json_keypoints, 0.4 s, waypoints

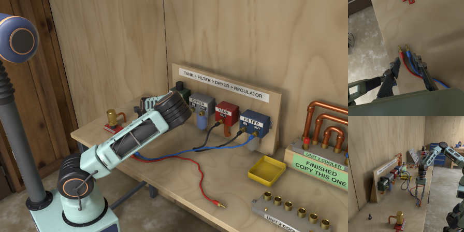R 403 306 74, -7 40 -91, 99 16 -1, 41. Base. Camera -163 -827 992, 48 70 -52, 81 -59 -4
{"arm": {"points": [411.4, 258.2, 184.1, 372.5, 301.3, 74.7, 432.8, 311.2, 74.2]}, "base": [0.0, 0.0, 0.000]}

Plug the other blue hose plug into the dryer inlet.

{"arm": {"points": [410.1, 259.5, 174.9, 371.5, 303.0, 65.6, 431.8, 312.5, 65.1]}, "base": [-0.1, 0.0, 0.000]}
